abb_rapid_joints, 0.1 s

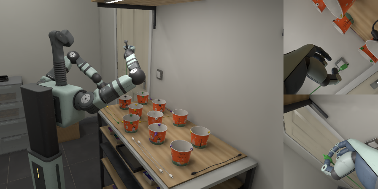R joints 136 49 75 100 16 12 37, 584 -92 517, 34 93 17, 94 -34 -1, 2, tips 16 28 90, 17 46 92, 6 38 52, -8 36 47. L joints 134 -5 56 110 35 53 -88, 550 -100 208, 97 17 -17, -17 99 0, 14, tips 14 -21 90, 14 -58 92, 5 -36 62, -9 -34 55. Torso joints 705. Base. Camera -705 -1022 677, 81 49 -32, 53 -85 2
T_ROB_R: MoveAbsJ [135.7,48.6,74.9,99.7,15.7,12.0,36.9], vmax, fine, tool0;
T_ROB_R: g_MoveTo 1.6;
T_ROB_R: Set_thumb [15.8,27.7,90.3];
T_ROB_R: Set_index [17.2,46.2,91.6];
T_ROB_R: Set_middle [5.5,37.6,52.3];
T_ROB_R: Set_ring [-8.2,35.8,47.4];
T_ROB_L: MoveAbsJ [133.9,-5.0,55.6,109.8,35.1,52.6,-88.3], vmax, fine, tool0;
T_ROB_L: g_MoveTo 13.7;
T_ROB_L: Set_thumb [13.8,-20.7,90.0];
T_ROB_L: Set_index [14.2,-57.5,91.6];
T_ROB_L: Set_middle [5.4,-36.4,62.2];
T_ROB_L: Set_ring [-8.6,-33.6,55.4];
Set_torso [704.7];
Set_base [0.0,0.0,0.0];

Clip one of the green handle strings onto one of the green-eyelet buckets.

T_ROB_R: MoveAbsJ [135.6,48.6,74.8,99.6,15.6,12.0,36.8], vmax, fine, tool0;
T_ROB_R: g_MoveTo 0.0;
T_ROB_R: Set_thumb [16.6,37.7,85.3];
T_ROB_R: Set_index [18.2,35.3,83.9];
T_ROB_R: Set_ring [-8.1,35.0,48.0];
T_ROB_L: MoveAbsJ [133.1,-7.0,52.2,108.3,31.8,56.0,-90.8], vmax, fine, tool0;
T_ROB_L: Set_index [14.1,-57.3,91.5];
T_ROB_L: Set_middle [5.4,-36.4,62.3];
T_ROB_L: Set_ring [-8.6,-33.6,54.8];
